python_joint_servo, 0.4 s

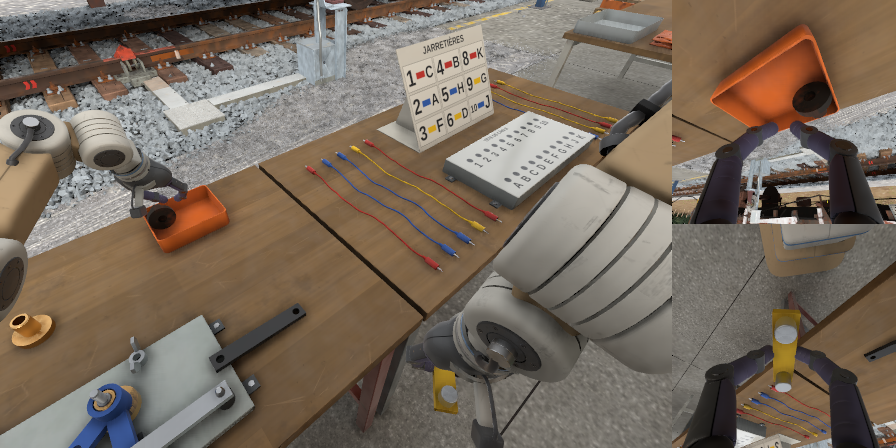R joints 120 5 -106 142 -70 1 144, 261 -138 121, 21 -4 -98, 17 99 0, 20, tips 0 -18 145, 0 18 146. L joints 64 21 -18 45 -60 -63 -21, 637 368 84, 47 7 -88, -17 99 -1, 13, tips 0 15 146, 0 -14 146. Torso joints 523. Base. Head 0 45. Camera 102 1 541, 71 0 -71, 0 -100 0
right.servo_j([2.091, 0.086, -1.850, 2.481, -1.214, 0.013, 2.514])
right.gripper.move(0.020)
right.move_thumb(0.000, -0.018, 0.145)
right.move_index(0.000, 0.018, 0.146)
left.servo_j([1.115, 0.373, -0.312, 0.785, -1.041, -1.093, -0.366])
left.gripper.move(0.013)
left.move_thumb(0.000, 0.015, 0.146)
left.move_index(0.000, -0.014, 0.146)
torso.move(0.523)
base.move(0.000, 0.000, 0.000)
head.move(0.002, 0.784)

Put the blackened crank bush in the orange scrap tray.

right.servo_j([2.093, 0.087, -1.848, 2.481, -1.214, 0.016, 2.514])
right.gripper.move(0.005)
right.move_thumb(0.000, 0.003, 0.135)
right.move_index(0.000, -0.014, 0.130)
left.servo_j([1.152, 0.336, -0.445, 0.688, -0.661, -1.199, -0.261])
left.move_thumb(0.000, 0.015, 0.145)
left.move_index(0.000, -0.015, 0.147)
